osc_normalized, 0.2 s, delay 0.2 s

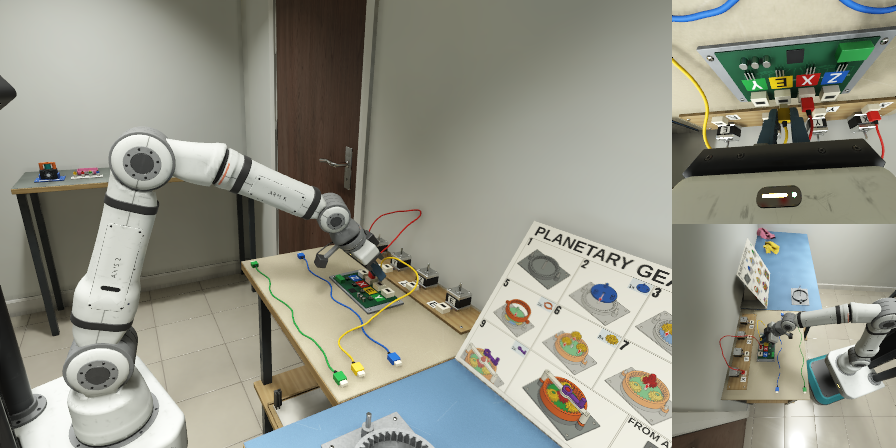R 617 -234 54, 59 -18 -79, 29 96 0, 17. Camera -80 -744 495, 68 64 -35, 70 -72 4

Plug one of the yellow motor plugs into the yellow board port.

[-0.008, -0.002, -0.033, 0.000, 0.000, 0.000, 1.00]
